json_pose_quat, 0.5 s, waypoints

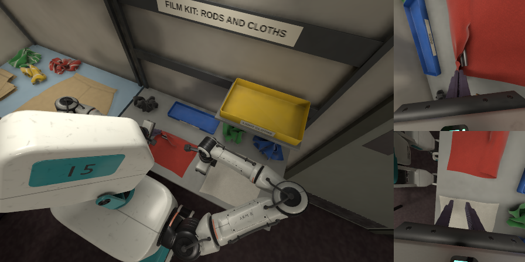R 338 -176 113, -1 0 -100, 100 -1 -1, 37. L 446 177 48, 57 -1 -82, -82 1 -57, 2. Base. Camera 77 -259 973, 44 22 -87, 43 -90 -1
{"right": {"position": [0.338, -0.176, 0.113], "rotation": [0.001, -0.712, -0.702, 0.004], "gripper": 0.037}, "left": {"position": [0.446, 0.177, 0.048], "rotation": [0.208, -0.670, 0.680, -0.212], "gripper": 0.002}, "base": [0.000, 0.000, 0.000]}

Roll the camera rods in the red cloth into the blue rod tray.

{"right": {"position": [0.338, -0.176, 0.112]}, "left": {"position": [0.424, 0.181, 0.034], "rotation": [0.250, -0.656, 0.666, -0.252], "gripper": 0.000}}
